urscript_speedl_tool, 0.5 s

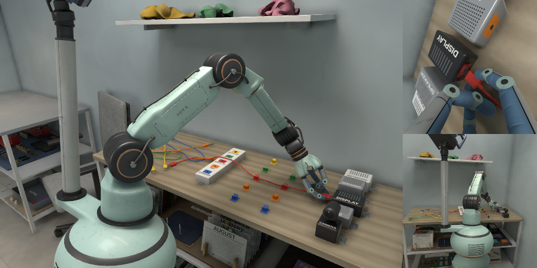R 421 587 865, 52 76 -38, -61 65 46, 27, tips 0 28 103, 17 8 149, -16 8 149. Base. Camera 622, -1 37 93, 100 3 0

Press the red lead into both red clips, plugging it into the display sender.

speedl(in_tool([0.000, -0.015, -0.018, 0.00, 0.00, 0.00]), a=5)
rq_move(234)
set_thumb([0.000, 0.000, 0.000])
set_index([0.000, 0.000, 0.000])
set_middle([0.000, 0.000, 0.000])
set_base([0.000, 0.000, 0.000])
